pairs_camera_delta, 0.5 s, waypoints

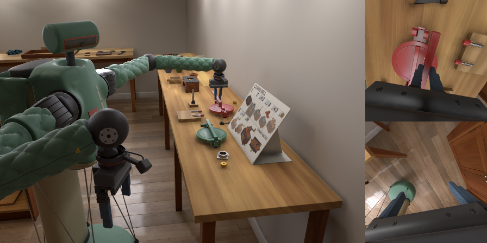R -159 206 727, 1 92 39, -18 39 -91, 110. L 226 -153 1911, 0 92 39, -100 4 -9, 18. Base. Camera 717, -1 -92 -39

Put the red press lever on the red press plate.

R: position x=+0 y=+0 z=+0 | L: position x=+32 y=+8 z=+5 rotation rx=-0.4 ry=-2.2 rz=+5.1 grip=-18 | base forward=+0 left=+0 turn_left=+0.0
